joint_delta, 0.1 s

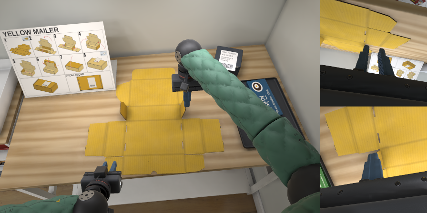R joints 33 49 -40 80 65 -101 29, 728 -513 112, -30 6 -95, 20 98 0, 0. L joints 40 14 -93 106 -8 -84 85, 562 -194 93, 72 -15 -68, 20 98 0, 21. Torso joints 930. Base. Camera 298 -343 832, 52 -8 -85, -22 -97 -4

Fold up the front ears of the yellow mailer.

R409572533626491587547500 L512504548497657489444495 B500500501
